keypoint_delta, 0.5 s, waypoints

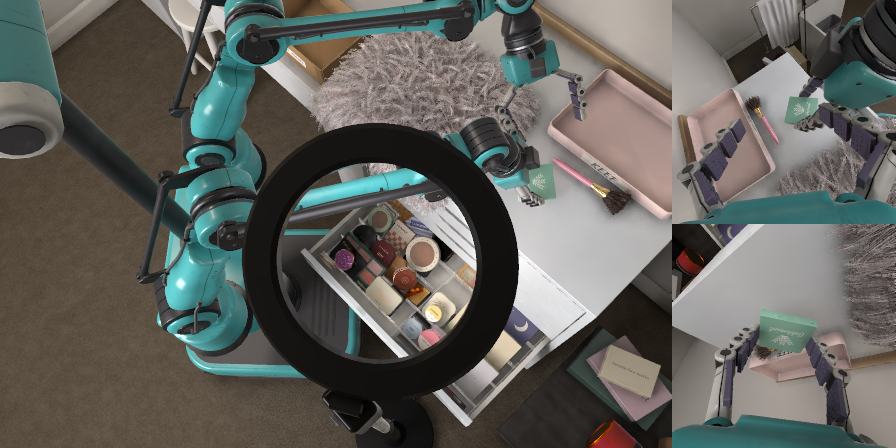R 231 1092 481, 46 88 11, -2 -12 99, 69. L 246 992 531, 28 71 -65, -94 6 -34, 114. Camera 1185, -14 93 35, 99 14 0

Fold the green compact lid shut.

R500500501499499503500500494 L500500500504499502495499498
